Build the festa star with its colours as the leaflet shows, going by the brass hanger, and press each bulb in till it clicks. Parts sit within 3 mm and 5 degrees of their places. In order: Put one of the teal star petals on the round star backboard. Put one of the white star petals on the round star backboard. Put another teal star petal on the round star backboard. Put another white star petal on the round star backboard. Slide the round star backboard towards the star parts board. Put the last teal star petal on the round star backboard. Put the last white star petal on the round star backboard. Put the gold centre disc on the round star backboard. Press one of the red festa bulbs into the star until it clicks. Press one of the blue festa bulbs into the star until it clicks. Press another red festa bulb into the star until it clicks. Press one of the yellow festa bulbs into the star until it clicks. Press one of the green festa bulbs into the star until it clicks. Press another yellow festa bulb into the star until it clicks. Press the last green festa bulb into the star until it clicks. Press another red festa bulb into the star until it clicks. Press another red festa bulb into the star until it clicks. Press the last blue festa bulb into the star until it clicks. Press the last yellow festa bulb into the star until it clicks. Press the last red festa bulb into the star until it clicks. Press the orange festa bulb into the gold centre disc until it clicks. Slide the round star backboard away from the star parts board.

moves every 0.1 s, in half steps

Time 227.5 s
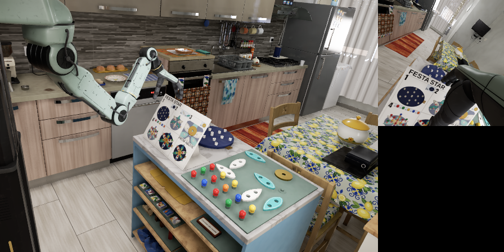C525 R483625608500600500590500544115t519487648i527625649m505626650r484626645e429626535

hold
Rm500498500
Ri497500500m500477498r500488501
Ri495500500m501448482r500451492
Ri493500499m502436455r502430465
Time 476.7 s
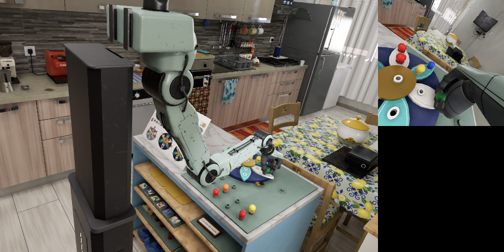C525 R621687540504600503582495557013t520539648i531572650m508570649r487551569e529644465

R500496500i500501500r500499501
R500492500t500499500i500501500m500501500
R500484500i500501500m500501500
R498472499t500498500i499503500m500503500
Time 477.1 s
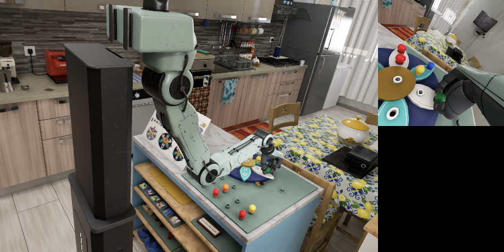C525 R621685540504600503582495557019t519536648i532575650m508573650r487550570e530644465

R497458498t500494500i499507500m500508500r500500503
R490454493500496500500t501492500i499508499m500510499r500499506
R468470479500484500500t500495500i500505499m500507499r500499507
R447488464499474502500t500499500i500501500m500502500r500499506
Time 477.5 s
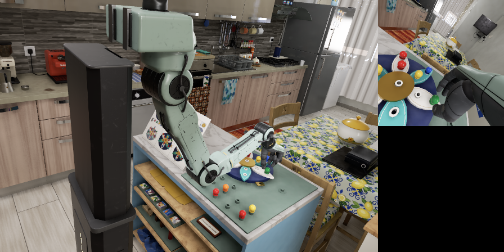C525 R618677538505600503578494562035t519529648i531583650m508583649r487549576e529645464

R432498454499468502500
R426502448499464502500
R422502448499464502500r500500501
R424502449499464502500
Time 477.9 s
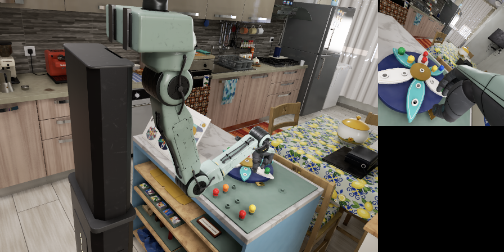C525 R602676527504600504560494580033t519530648i531582650m508582650r487548579e518651453

R424504449499462502500
R424504449501462503500
R425504447499464504500
R425502447498464503500
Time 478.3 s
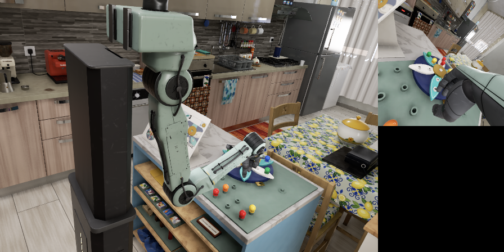C525 R585676516503600505535494593033t519530648i531582650m508582650r487549579e508654445

R424502449498462503500
R424504449498462503500
R424504449499464502500
R425504450499464502500
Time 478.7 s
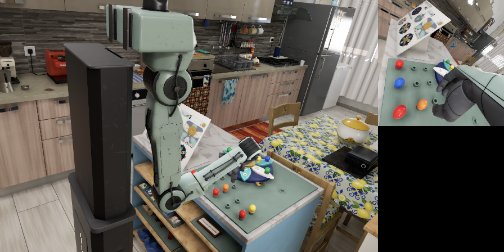C525 R568676505502600506508494600033t519530648i531582650m508582650r487549580e498655439

R430506453498466503500
R440512460498470503500
R453522469498478503500
R466528479498484503500
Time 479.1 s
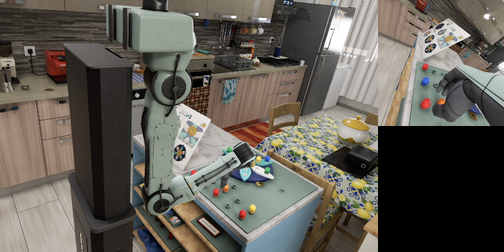C525 R555679496500600505486495599033t519530648i531582650m508582650r487549580e490656435

R482528488
R494522494499498502500
R498512499
hold
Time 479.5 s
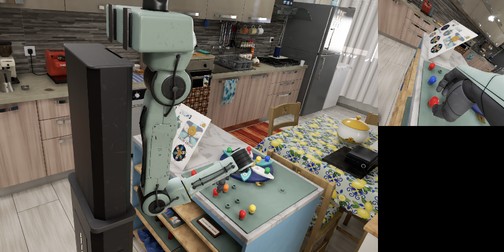C525 R552683494499600505482495598033t519530648i531582650m508582650r487549580e487656434

hold
hold
R500514500
R500530500
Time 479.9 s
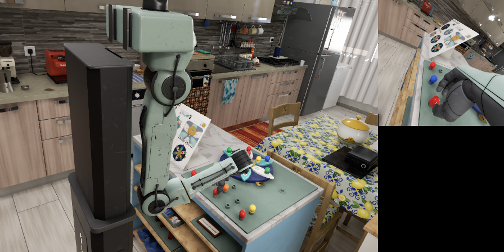C525 R552686495499600505482495598033t519530648i531582650m508582650r487549580e487656434

R500536500
R500532500
R500524500
R500514500
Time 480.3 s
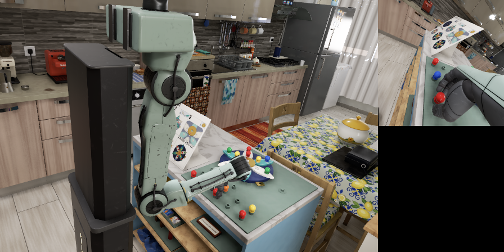C525 R552692495499600505482495598033t519530648i531582650m508582650r487549580e485655433

R500506500
hold
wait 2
Rt500503500i500496500m501496500
Rt500504500i500494500m501495500
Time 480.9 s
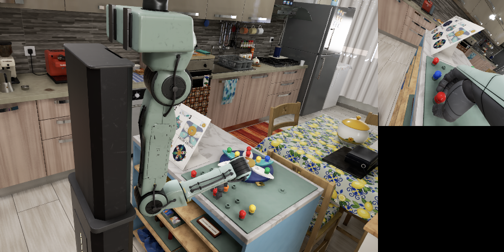C525 R552692495499600505482495598032t519531648i531581650m508582650r487549580e485655433

Rt500504500i500494500m500495500
Rt500504500i500494500m500495500
Rt500503500i500494500m500495500
Rt500503500i500494500m500495500
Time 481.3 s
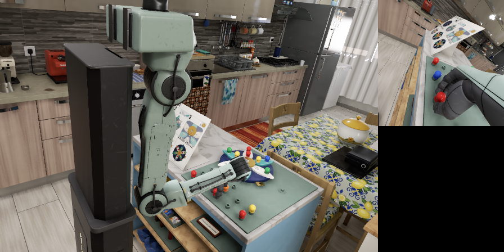C525 R552692495499600505482495598019t520536648i531573650m508575650r487549580e485655433

Rt500503500i500494500m500495500
Rt500504500i500499500m500495500
Rt500502500i500497499m500498499
Rt501509498i499494498m499496498r500500498
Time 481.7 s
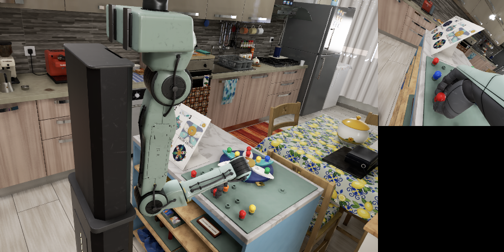C525 R552692495499600505482495598015t520537649i531570651m508571650r487549579e485655433

Rt501513496i499492497m499495497r500500496
hold
R500496500t501513496i498491497m500493497r500500496
R500486500t501512497r500500497
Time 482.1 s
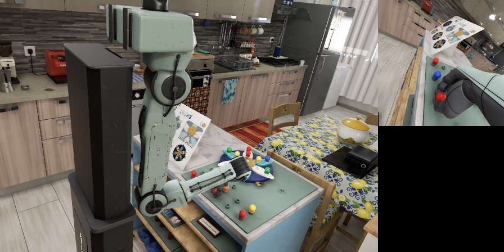C525 R552692495499600505482495598013t520538648i531569650m508571650r487549574e485655433

R500478500i498492498r500500497
R501472498m500494498r500501497
R502462501
R503452502r500501497
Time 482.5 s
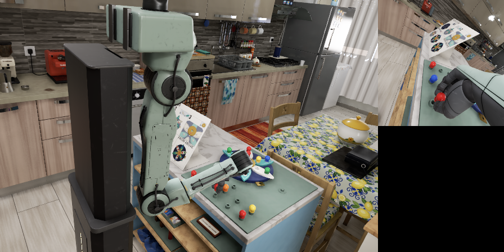C525 R552684495499600505482495598013t519538649i531569650m508570650r487550571e487656434

R514450514500506500500
R534452532500516500500t501514496r500501497
R551462546500524500500t501513496
R562476558502530501500r500502498
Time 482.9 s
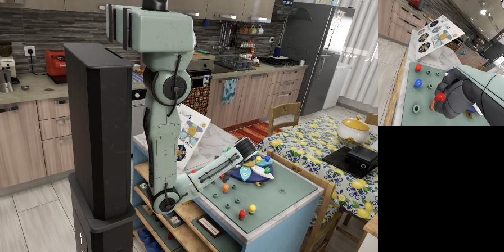C525 R561675503500600505496495600013t519538648i531569650m508570650r487551568e495656437

R568488564502534501500t502514496
R570496564500534500500t502516496i498491497m499493497
R570498564501534498500t502517495i498490497m499492497
R569500566501534498500t502518494i498490496m499492496
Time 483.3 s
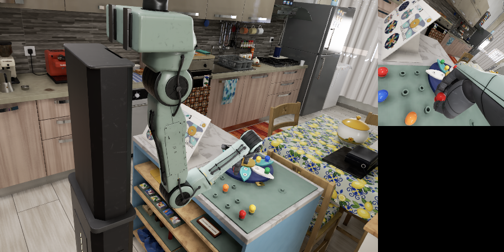C525 R577673517500600504522496597012t519538648i531569651m508570650r487552567e506654444

R569500566501534498500
R569500566502534497500i498490496
R570500564502534497500
R570500564499534497500
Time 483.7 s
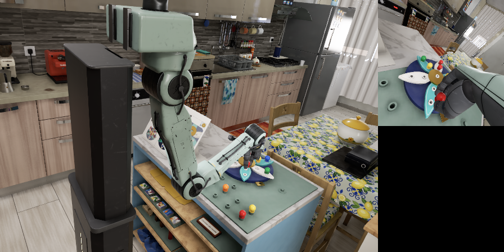C525 R592673532501600504546496588012t519538648i531569650m507570650r487552567e516651453

R569502566499534497500
R569504566502534497500
R563508557502530497500
R555514551501526496500
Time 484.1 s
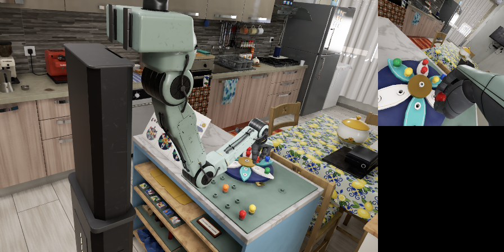C525 R607675545502600503566496575012t519538648i531569650m507570650r487552567e526646464

R540524537501520496500
R523534520501512498500
R509536508501506498500
R502528501
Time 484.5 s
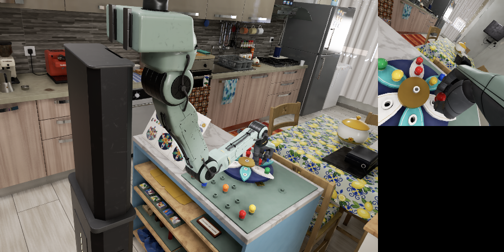C525 R612681550503600503572496569012t519538648i531569650m507570650r487552567e528643468

R499518497t501515496i498491497m500494498
Rt501512497i498492498m500495498
R500502500
hold
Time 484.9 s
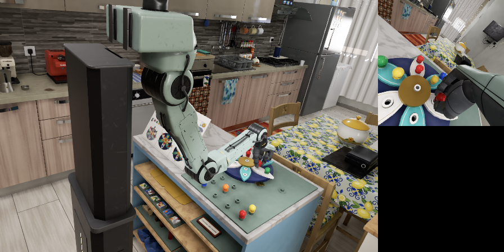C525 R612683550504600503572495569013t519538648i531569651m507570650r487552567e528644467

hold
R499502502
R499506504
R499506504
R501506503
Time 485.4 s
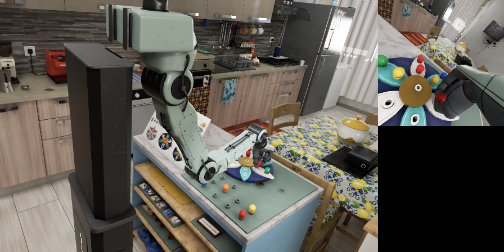C525 R611684550504600503572495569013t519538648i531569651m507570650r487552567e528644468

R500508500
R501508498
hold
hold
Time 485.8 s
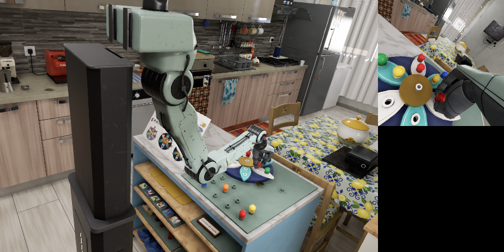C525 R612685550504600503572495569013t519538648i531569651m507570650r487552567e528644467

hold
R498508499
R498516499
R500522500
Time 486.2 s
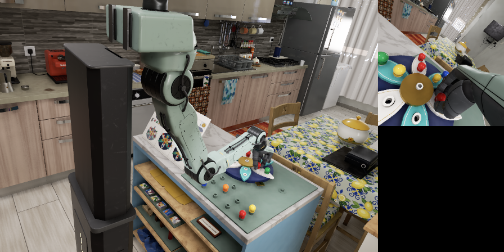C525 R612687550504600504572495569013t519538648i531568651m507570650r487552567e527644467

R500526500t502515496i498491497
R498532499t502517495i498491496m500494498
R498536499t502518495i498490496m500492497
hold
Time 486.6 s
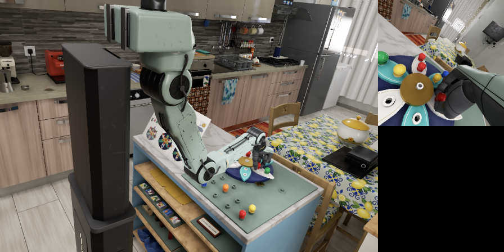C525 R612687550504600504572494569012t519538648i530568650m508570650r487552567e528644467

R500534500
R500522500
R498510499
R498502499
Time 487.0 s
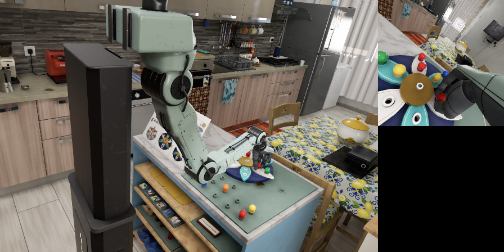C525 R612687550503600503572495569012t519538648i531568650m508569650r487552567e528644467

R498496499
R498494499
Rt502512497i499493498m500494498
Rt502514496i499492497m500493497
Rt502516495i498491496m500492496
Rt501513496i498493497m500494497
R500498500t500504499i499498499m500498499
Rt500499500i500500501m500501500
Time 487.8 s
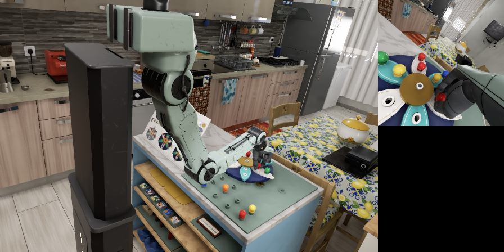C525 R612687550504600503572495569013t519538649i531569650m508570650r487552567e527644467

Ri500501500
R500494500t500499500m500501500
R500484500i500501500m500501500
R498472499t500497500i500503500m500503500
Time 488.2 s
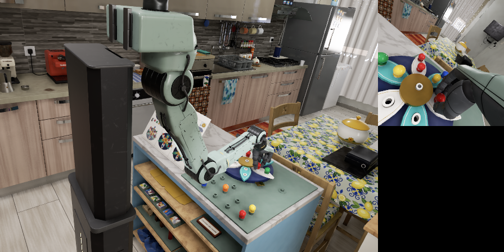C525 R612685550504600503572495569019t519535649i531571651m508573651r487552567e528644467

R497458498t500495499i500508499m500507499r500498504
R491454496500502500500t501492499i500512498m500510498r500497507
R463470490500506500500t501495500i499509500m500507500r500497508
R435488483499510502500t500499500m500503500r500499507
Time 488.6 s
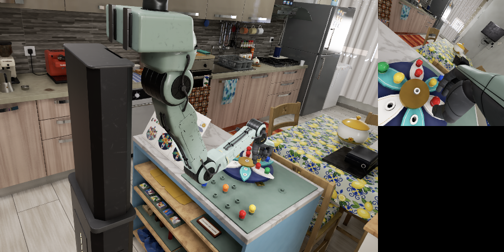C525 R608677549504600504574494567037t519528648i531583650m508583650r487549574e526645467

R416498475499514502500t500502500i500499500r500500505
R407500474500514500500t500502500m500499500r500500504
R404502472499514502500i500499500
R404502472497516501500
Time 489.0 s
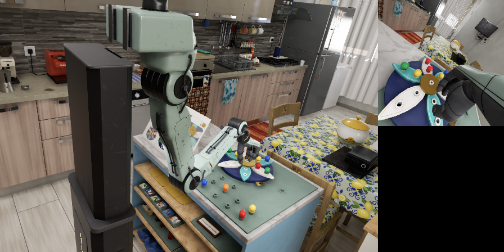C525 R588676544504600504580494559034t519529648i531582650m508582650r487549579e512651459

R404504472497516501500
R402504473499516502500
R401504472499516502500
R402502470498514503500
